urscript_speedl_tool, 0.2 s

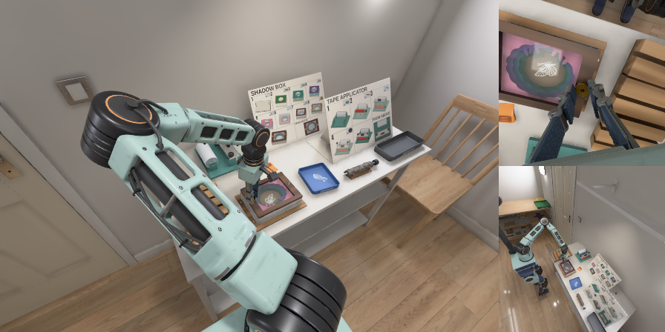R 13 671 503, 0 100 -1, -50 -1 -87, 24. Base. Head -29 46. Camera 767, 0 72 70, 100 0 0

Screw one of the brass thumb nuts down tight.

speedl(in_tool([0.001, -0.003, 0.005, 0.00, 0.00, 2.07]), a=5)
rq_move(233)
set_base([0.000, 0.000, 0.00])
set_head([0.00, 0.00])
